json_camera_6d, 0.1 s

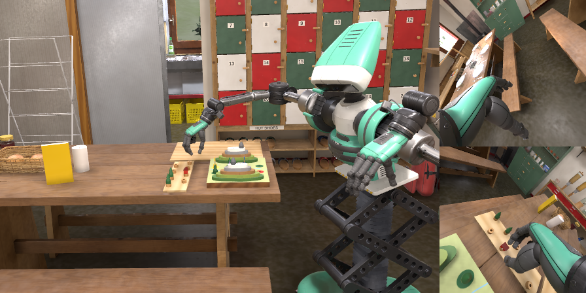R -107 21 1935, 1 97 26, -93 10 -36, 24, tips 15 27 124, 23 67 125, 6 66 125, -10 40 65, -22 39 58. L 366 93 1070, 4 96 29, 96 -11 25, 96, tips 15 12 123, 21 -106 124, 4 -106 125, -13 -107 122, -28 -104 102. Base. Camera 693, -3 -96 -29
{"right": {"position": [-0.107, 0.021, 1.935], "rotation": [0.376, 0.237, -0.896, -0.926, 0.103, -0.362], "gripper": 0.024, "thumb": [0.015, 0.027, 0.124], "index": [0.023, 0.067, 0.125], "middle": [0.006, 0.066, 0.125], "ring": [-0.010, 0.040, 0.065], "little": [-0.022, 0.039, 0.058]}, "left": {"position": [0.366, 0.093, 1.070], "rotation": [-0.271, -0.267, 0.925, 0.962, -0.114, 0.249], "gripper": 0.096, "thumb": [0.015, 0.012, 0.123], "index": [0.021, -0.106, 0.124], "middle": [0.004, -0.106, 0.125], "ring": [-0.013, -0.107, 0.122], "little": [-0.028, -0.104, 0.102]}, "base": [0.000, 0.000, 0.000]}

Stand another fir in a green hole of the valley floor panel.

{"right": {"position": [-0.163, 0.035, 1.914], "rotation": [0.409, 0.245, -0.879, -0.913, 0.100, -0.396], "gripper": 0.025, "thumb": [0.015, 0.026, 0.124], "index": [0.023, 0.067, 0.125], "middle": [0.006, 0.066, 0.125], "ring": [-0.010, 0.040, 0.066], "little": [-0.021, 0.039, 0.058]}, "left": {"position": [0.366, 0.094, 1.069], "rotation": [-0.271, -0.268, 0.925, 0.962, -0.115, 0.249], "gripper": 0.096, "thumb": [0.015, 0.012, 0.123], "index": [0.021, -0.106, 0.124], "middle": [0.004, -0.106, 0.125], "ring": [-0.013, -0.107, 0.122], "little": [-0.028, -0.104, 0.102]}, "base": [0.000, 0.000, 0.000]}
